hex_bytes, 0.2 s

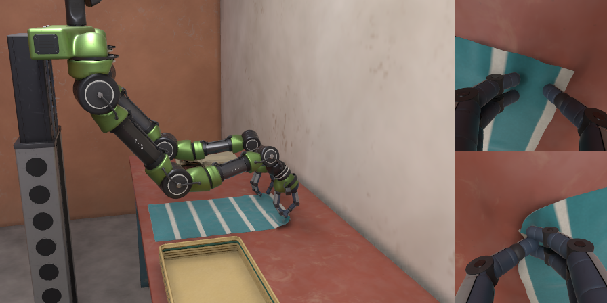R 213 694 1589, 3 100 2, -100 3 -7, 0, tips 0 0 141, 12 3 145, -12 3 144. L 150 711 1853, -3 100 -3, 91 4 41, 27, tips 0 23 146, 12 -21 146, -12 -21 147. Base. Camera 1539, 0 28 96, 100 0 0

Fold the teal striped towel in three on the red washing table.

800800800800800800FFF800800800800800800800800800800822826800800800A6F8008198018007E68018007E6801800800800
